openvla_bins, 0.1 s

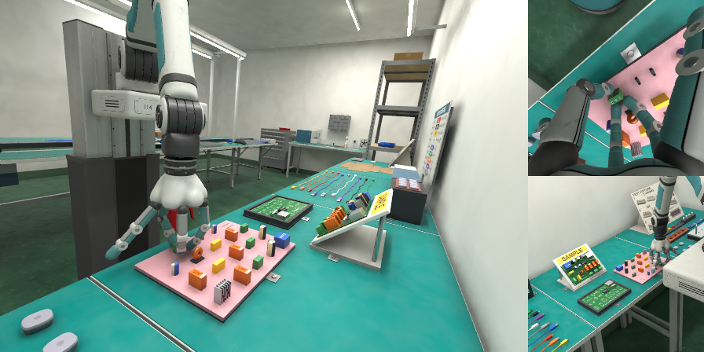R -175 138 489, -9 97 22, 86 19 -47, 23, tips 0 -19 147, 113 -36 129, 12 16 147, -11 16 147, -113 -37 129. Base. Camera 275, 9 -97 -22

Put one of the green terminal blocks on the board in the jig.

128 128 128 128 128 128 29 128 130 128 128 128 128 126 126 128 129 126 128 128 128 128 128 128 128
